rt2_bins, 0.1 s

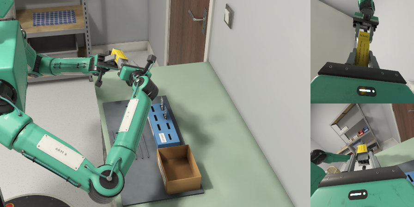R 523 71 328, -19 98 -8, 91 14 -40, 44. L 503 141 307, 37 -72 59, 90 13 -41, 36. Base. Camera 352 -1312 1214, 16 77 -61, 98 -19 2

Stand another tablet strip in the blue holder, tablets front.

0 128 127 127 128 128 128 154 128 128 128 128 128 128 183 128 128 128
